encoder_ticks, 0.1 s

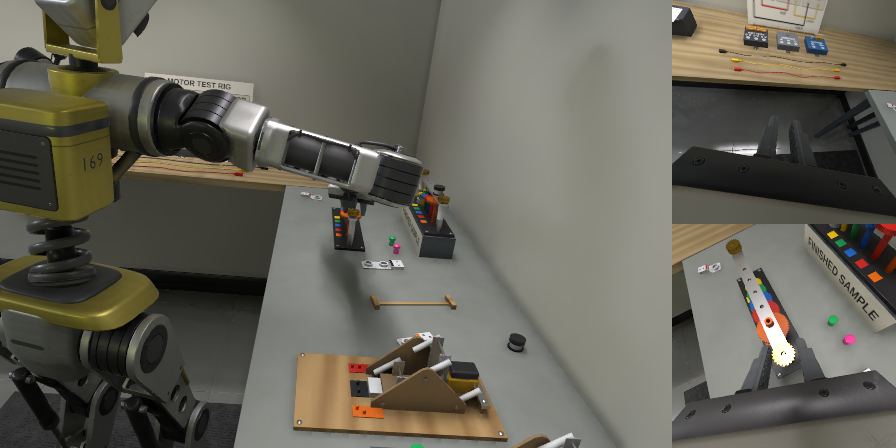R joints 29 80 -42 111 -128 47 40, 490 -400 107, 65 -1 -76, -1 -100 0, 35. L joints 18 47 8 129 -139 90 24, 477 350 253, 79 3 -62, 3 -100 0, 17. Torso joints 412. Base. Camera -683 -571 535, 91 17 -37, 22 -97 10
2373,2957,1568,3309,587,2581,2504,35,2252,2586,2137,3510,472,3068,2321,17,412,0,0,2048

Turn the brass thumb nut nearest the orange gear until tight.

2439,2905,1573,3263,683,2717,2409,35,2252,2586,2137,3510,472,3068,2321,17,412,0,0,2048
